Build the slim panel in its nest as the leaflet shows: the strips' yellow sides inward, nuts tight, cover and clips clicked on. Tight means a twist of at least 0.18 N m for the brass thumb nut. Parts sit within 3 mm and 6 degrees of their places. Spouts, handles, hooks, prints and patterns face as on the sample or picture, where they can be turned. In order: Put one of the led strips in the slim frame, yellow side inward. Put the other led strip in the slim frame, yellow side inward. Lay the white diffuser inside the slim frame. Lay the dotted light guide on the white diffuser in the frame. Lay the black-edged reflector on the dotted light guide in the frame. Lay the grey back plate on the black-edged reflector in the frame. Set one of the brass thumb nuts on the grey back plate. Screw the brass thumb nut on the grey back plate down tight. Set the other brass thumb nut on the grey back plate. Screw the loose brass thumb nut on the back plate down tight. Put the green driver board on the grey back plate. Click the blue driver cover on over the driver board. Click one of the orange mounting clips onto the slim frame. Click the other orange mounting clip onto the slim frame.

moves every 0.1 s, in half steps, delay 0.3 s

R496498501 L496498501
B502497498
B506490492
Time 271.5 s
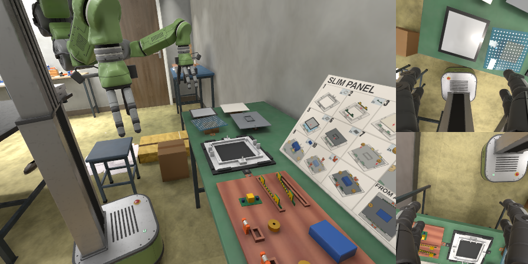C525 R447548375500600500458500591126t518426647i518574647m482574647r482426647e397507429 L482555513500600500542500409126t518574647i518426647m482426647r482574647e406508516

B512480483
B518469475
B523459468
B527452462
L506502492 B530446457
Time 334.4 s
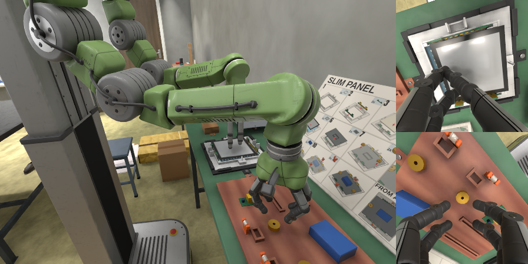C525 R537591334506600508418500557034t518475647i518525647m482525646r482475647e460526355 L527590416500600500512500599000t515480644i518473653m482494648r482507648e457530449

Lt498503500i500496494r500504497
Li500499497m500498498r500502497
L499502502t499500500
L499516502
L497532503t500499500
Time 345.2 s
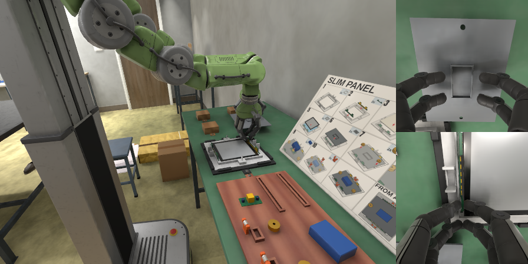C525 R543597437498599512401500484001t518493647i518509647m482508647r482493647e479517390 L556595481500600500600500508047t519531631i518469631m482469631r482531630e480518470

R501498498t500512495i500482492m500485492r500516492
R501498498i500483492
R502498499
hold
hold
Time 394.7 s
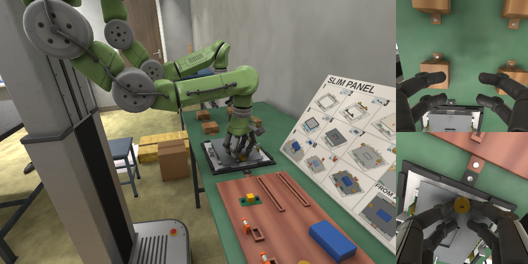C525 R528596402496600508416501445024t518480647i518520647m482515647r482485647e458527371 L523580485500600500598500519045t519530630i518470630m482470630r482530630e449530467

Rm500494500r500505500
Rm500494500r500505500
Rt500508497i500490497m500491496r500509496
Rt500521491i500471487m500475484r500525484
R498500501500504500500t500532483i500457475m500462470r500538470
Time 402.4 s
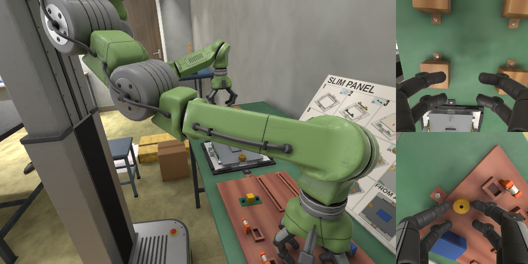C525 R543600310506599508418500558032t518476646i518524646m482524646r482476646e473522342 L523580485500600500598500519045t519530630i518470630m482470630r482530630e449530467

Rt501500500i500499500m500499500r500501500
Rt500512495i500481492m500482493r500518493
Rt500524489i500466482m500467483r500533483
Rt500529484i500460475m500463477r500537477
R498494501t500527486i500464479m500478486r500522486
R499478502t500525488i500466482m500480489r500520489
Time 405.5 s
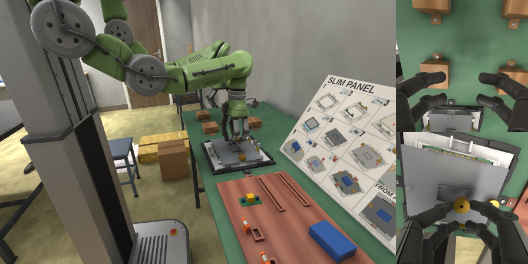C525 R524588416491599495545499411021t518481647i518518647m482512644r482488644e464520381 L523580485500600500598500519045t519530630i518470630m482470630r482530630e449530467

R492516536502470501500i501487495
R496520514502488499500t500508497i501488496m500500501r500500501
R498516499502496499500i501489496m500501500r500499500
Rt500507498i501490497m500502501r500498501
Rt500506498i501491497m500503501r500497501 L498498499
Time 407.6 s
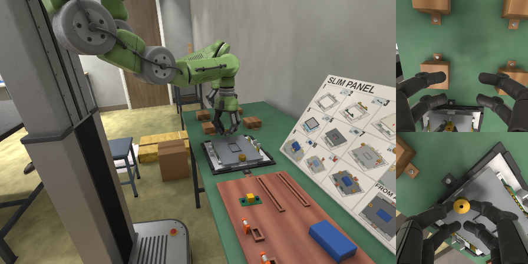C525 R521591437494600492585501447021t518481646i518518647m482509643r482491643e467517392 L523580485500600500598500519045t519530630i518470630m482470630r482530630e449530467

R501510498500478500500t500509496i502487495m500499499r500501499
R499516498t500508497i502489496m500502500r500498500
R499516498t500506498i502491497m500503501r500497501
R499514496500500500500t500507498i502489497m500501501r500499501
R497510497t500510497i502486495m500497499r500503499
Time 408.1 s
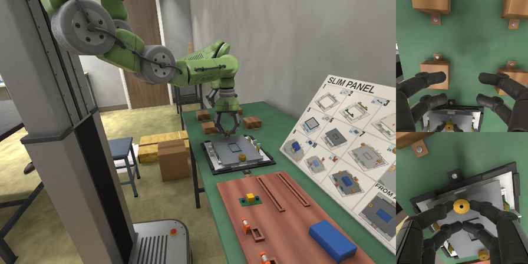C525 R523592436498599490599501485020t518481646i518518647m482507643r482493643e467516392 L523580485500600500598500519045t519530630i518470630m482470630r482530630e449530467

R498504499i502486495
Rt500509497i502487495m500498499r500502499
Rt500508497i502489496m500501500r500499500
Rt500507498i502490497m500502501r500498501
Rt500506498i502491497m500503501r500497501
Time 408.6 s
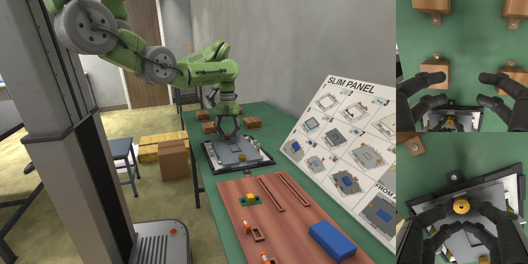C525 R523596436498599490599501486020t518481646i518518647m482507643r482493643e468517392 L523580485500600500598500519045t519530630i518470630m482470630r482530630e449530467

R498500499500506500500t500503499i501495499m500501501r500499501
R496500499500516500500t500501500i500499500m500499499r500501499
R494500500500536500500t500501500i500499500
R490500501500560500500t500501500i500499500
R488500503500584500500
R487500506500604500500
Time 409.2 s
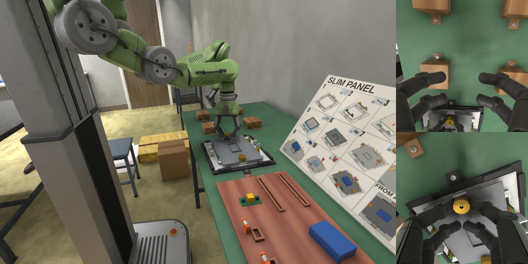C525 R522596436497599490598501481022t518481647i518519647m482509643r482491643e468517392 L523580485500600500598500519045t519530630i518470630m482470630r482530630e449530467

R488500508500614500500
R489500512500618500500
R493500512500618500500i500498499
R496500514500618500500t500502499
R500500515500618500500
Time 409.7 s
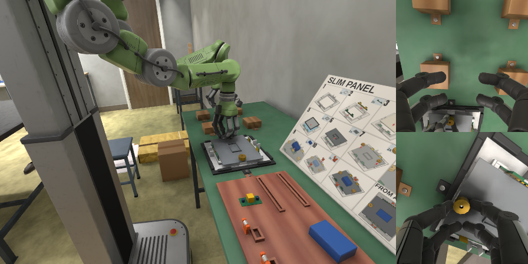C525 R520596438491599495555501417023t518480647i518519647m482508642r482492642e468518392 L523580485500600500598500519045t519530630i518470630m482470630r482530630e449530467

R504500513500618500500
R505500511502618499500t501502499
R509500510501618498500i500497499
R510500507500618500500
R514500504500618500500
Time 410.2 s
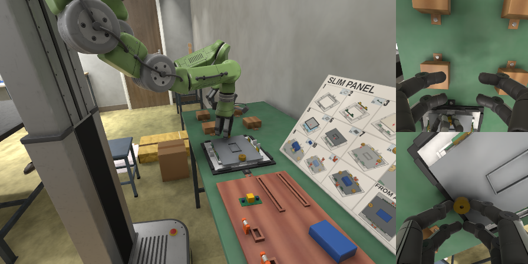C525 R519596443491599505453500412023t518481646i518519647m482508642r482492642e466521390 L523580485500600500598500519045t519530630i518470630m482470630r482530630e449530467

R515500500500620500500
R514498498500620500500t500501500m500507504r500493504
R513500494500618500500t500504499i500493498m500502502r500498502
R512500492502618499500t500508497i500488496m500496499r500504499
R511500488502618499500t500509497i500487496m500492497r500508497
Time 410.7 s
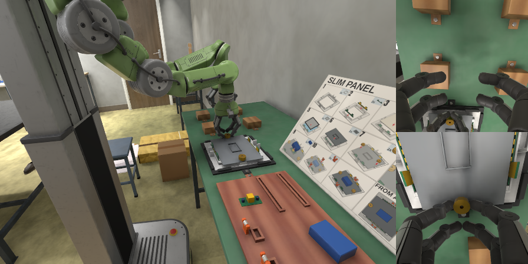C525 R523596445501600510400501500023t519481646i518519646m482508642r482492642e464524389 L523580485500600500598500519045t519530630i518470630m482470630r482530630e449530467

R508498485500618500500t500507498i500490497m500495498r500505498
R506498484500618500500t500505499i500492498m500500501r500500501
R501498483500618500500t500503499i500494498m500503501r500497501
R499498482500618500500t500502500i500496499m500504502r500496502
R495500483500620500500t500502499i500497499m500504501r500496501
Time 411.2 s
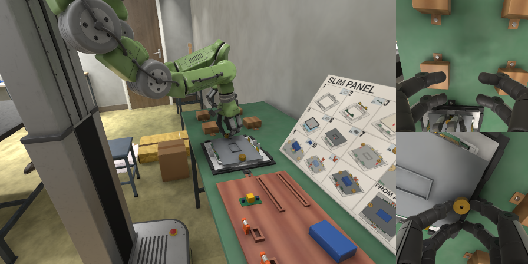C525 R527596443509599504453501588021t519481646i518518646m482507643r482493643e464525389 L523580485500600500598500519045t519530630i518470630m482470630r482530630e449530467

R491500484500618500500t500501499i500498499m500504501r500496501
R489498484500618500500m500503501r500497501
R488498487500608500500
R490498493500588500500t500505499i500492498m500496499r500504499
R492498494500558500500t500508498i500487496m500491497r500509497
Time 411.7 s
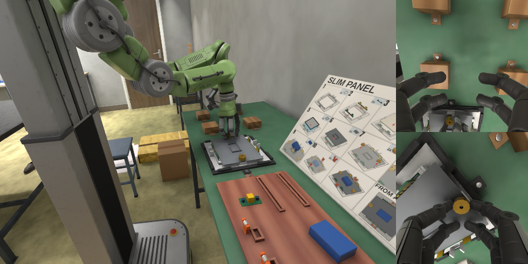C525 R527596438508600494556501583023t519480646i518519646m482511645r482489645e465525391 L523580485500600500598500519045t519530630i518470630m482470630r482530630e449530467

R495498497500528500500t500510497i500486495m500489495r500511495
Rt500509497i500488496m500494497r500506497
Rt500506498i500491498m500499500r500501500
Rt500504499i500494498m500502501r500498501
R499498498499496498500t500502499i500497499m500501500r500499500
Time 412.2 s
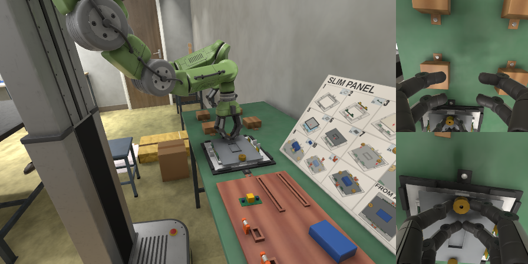C525 R525596436502599490595501530021t519481646i518518646m482506643r482493643e466524391 L523580485500600500598500519045t519530630i518470630m482470630r482530630e449530467

R499498498499490498500t500501500i500499500m500499499r500501499
R502498499500474500500t500499500i500501500m500500499r500500499
R504498501500452500500t500499500i500501500m500501500r500499500
R507496502500428500500t500498499i500502499m500502500r500498500
R508496506500406500500t500497499i500503499m500503500r500497500
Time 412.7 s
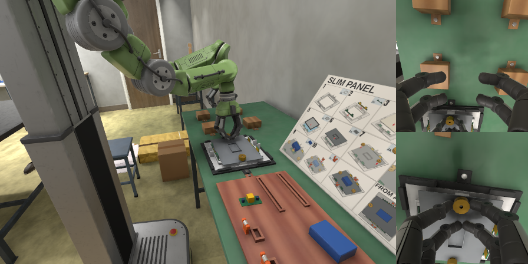C525 R525596437503599490594501533022t519480646i518519646m482507643r482492643e466524391 L523580485500600500598500519045t519530630i518470630m482470630r482530630e449530467

R507496510500394500500t500495500i500506500m500512502r500488502
R503498512500390500500m500514503r500487503
R501498512500388500500t500499501i500502501m500512503r500488503
R500498515500388500500m500507501
R498498513500388500500m500504501r500496501
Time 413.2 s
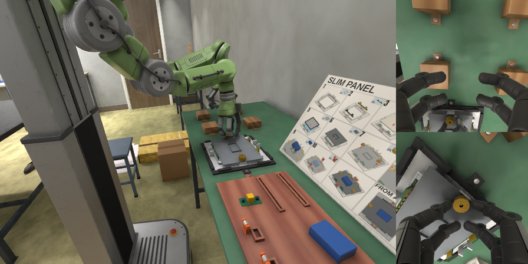C525 R527596438508599494551501586030t519476646i518522646m482512644r482488644e465525391 L523580485500600500598500519045t519530630i518470630m482470630r482530630e449530467

R493500510500388500500
R491498511500390500500
R488500510500390500500r500499500
R485500506500390500500
R485498504500388500500
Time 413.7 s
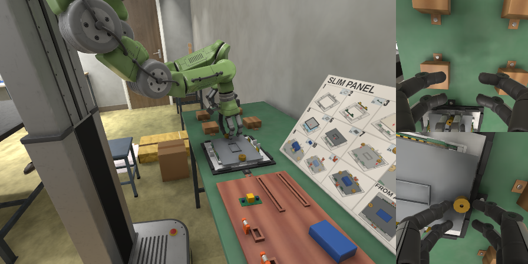C525 R527596442510599503462501593033t519475647i518525647m482524646r482476647e464525389 L523580485500600500598500519045t519530630i518470630m482470630r482530630e449530467

R484498503500388500500
R483498499500388500500
R484498494500388500500
R483500492500388500500
R486498489500388500500
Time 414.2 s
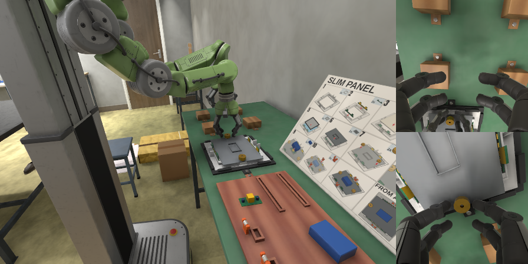C525 R524596445502599510400501507033t519475647i518525647m482524647r482475647e464524389 L523580485500600500598500519045t519530630i518470630m482470630r482530630e449530467

R488498487500390500500
R490498486500390500500
R491500484500388500500
R496498485500388500500
R499498484500390500500
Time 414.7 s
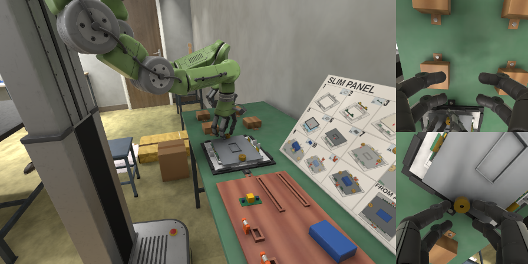C525 R520596443493599507442501419033t519475647i518525647m482525647r482475647e466522389 L523580485500600500598500519045t519530630i518470630m482470630r482530630e449530467

R503498482500388500500
R504500484500388500500
R507500488500388500500
R509502487500388500500
R510502491500400500500
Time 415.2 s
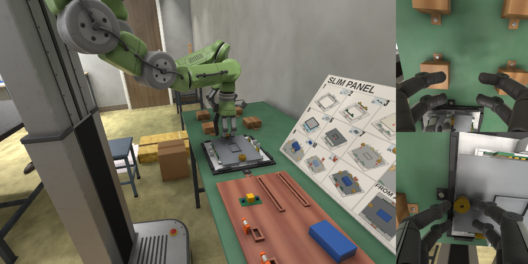C525 R519596439490599497539501408033t519475647i518525647m482525647r482475647e467519391 L523580485500600500598500519045t519530630i518470630m482470630r482530630e449530467

R508502493500416500500
R505500496500442500500
R501500498500472500500
hold
hold
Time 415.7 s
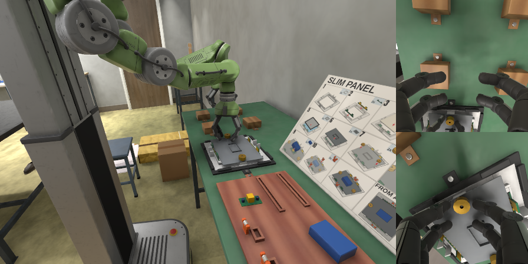C525 R522596436496599490597501476033t519475647i518525647m482525647r482475647e468517392 L523580485500600500598500519045t519530630i518470630m482470630r482530630e449530467

hold
R497498497500504500500t500506500i500495500m500495500r500505500
R497498497500508500500
R496498499499518498500t500506500i500494500m500495500r500505500
R494498500499532498500t500504499i500494499m500495499r500505499
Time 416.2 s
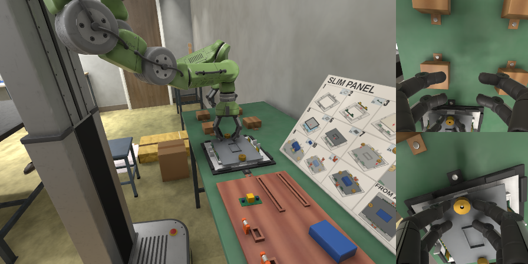C525 R523597436497599490599501489033t519475647i518525647m482524647r482475647e468517392 L523580485500600500598500519045t519530630i518470630m482470630r482530630e449530467

R492498500500554500500t500509496i500486495m500487495r500513495
R490500503502576499500t500513495i500481492m500482493r500518493
R487500506502598499500t500510496i500485494m500489496r500511496
R486498510500610500500t500510497i500486495m500496499r500504499
R489498512500616500500t500508498i500490497m500502502r500498502
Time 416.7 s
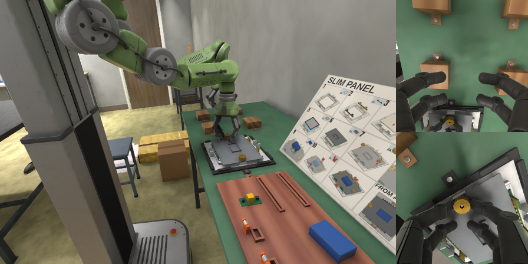C525 R521597436495599491591501458021t519482646i518519647m482513644r482487644e468518392 L523580485500600500598500519045t519530630i518470630m482470630r482530630e449530467

R493498512500616500500t500506499i500492498m500504502r500496502
R496498514500618500500t500504498i500494498m500506502r500494502
R500498515500618500500t500504499i500495499m500506502r500494502
R503498512500618500500t500503499i500496499m500505502r500495502
R505498511499618498500i500497499m500504501r500496501
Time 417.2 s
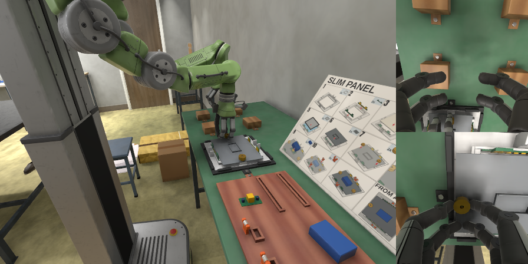C525 R519597440489599499512501401021t518482647i518519647m482509644r482491644e467520391 L523580485500600500598500519045t519530630i518470630m482470630r482530630e449530467

R507500508499618498500t500502499m500503501r500497501
R510500507502616499500i500498499
R512498505502618499500m500502500r500498500
R513498500500618500500t500505498i500495498m500499499r500502499
R514500498500618500500t500507498i500492498m500495498r500505498
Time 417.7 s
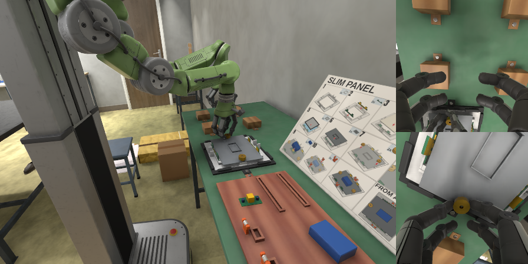C525 R521597444495599509418501442023t518481647i518519647m482516646r482484646e466523389 L523580485500600500598500519045t519530630i518470630m482470630r482530630e449530467

R515498496500618500500t500509497i500489496m500492497r500508497
R512498492500618500500t501510497i499486496m500491497r500509497
R512498490500618500500t501508497i499487496m500495498r500505498
R509498487500616500500t500506498i499490497m500500501r500500501
R506498484499616498500t500505499i499493498m500504502r500496502
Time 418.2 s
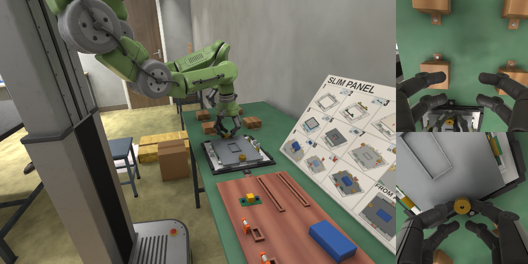C525 R525597444505599509410501544021t518482646i518519646m482511644r482489644e464525388 L523580485500600500598500519045t519530630i518470630m482470630r482530630e449530467

R501498483499618498500t500504499i499494498m500506502r500494502
R499498484500618500500t500503499i499495499m500506502r500494502
R497498482500618500500i499496499r500495501
R493498483500618500500t500503499i499497499m500503501
R489498484500618500500i499498499m500503501r500497501
